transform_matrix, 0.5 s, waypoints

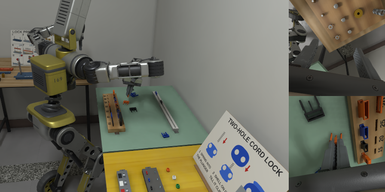R 351 -172 89, -12 17 -98, -80 57 20, 3. L 381 410 223, 0 0 -100, 98 17 0, 70. Base. Camera -660 -1143 790, 69 57 -45, 66 -74 7
right matrix: -0.588 -0.800 -0.120 0.351 -0.806 0.567 0.172 -0.172 -0.069 0.197 -0.978 0.089; gripper: 0.003
left matrix: -0.174 0.985 -0.003 0.381 0.985 0.174 -0.001 0.410 -0.001 -0.003 -1.000 0.223; gripper: 0.070
base: 0.000 0.000 0.000

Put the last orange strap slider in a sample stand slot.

right matrix: -0.590 -0.788 -0.174 0.321 -0.800 0.542 0.258 -0.035 -0.109 0.291 -0.950 0.091; gripper: 0.000
left matrix: -0.174 0.985 -0.002 0.381 0.985 0.174 -0.002 0.410 -0.002 -0.002 -1.000 0.223
